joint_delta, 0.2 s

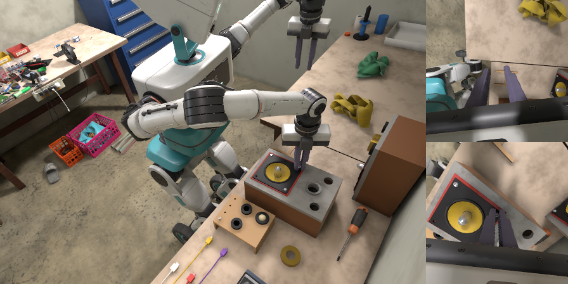R joints 122 5 -125 85 -51 66 125, 463 -11 139, 0 0 -100, 89 45 0, 8. L joints 138 67 -105 116 -60 108 -31, 335 310 297, 0 0 -100, 99 12 0, 31. Torso joints 270. Base. Camera 607 -576 853, -46 52 -72, 82 55 -12

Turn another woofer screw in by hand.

R532476452499558468737515 L499500500500499499500500 B500500500
